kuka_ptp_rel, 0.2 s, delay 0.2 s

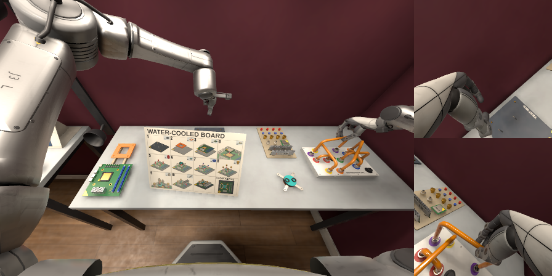R joints 28 86 -37 78 101 -43 -18, 604 -688 949, 1 -1 -100, 98 17 1, 7, tips 17 39 135, 26 62 136, 7 62 135, -11 47 60. L joints 109 32 -107 83 -109 49 -100, 707 -27 1045, 10 1 -99, -99 12 -10, 12, tips 16 -31 123, 18 -71 123, 7 -47 80, -11 -44 71. Torso joints 758. Base. Camera 136 -4 1456, 68 0 -73, -1 -100 0

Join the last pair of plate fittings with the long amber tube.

R: PTP_REL {A1 -1.12, A2 -0.10, A3 0.18, A4 0.11, A5 0.09, A6 1.75, A7 0.33}
R: GRIP(0.0)
L: GRIP(11.5)
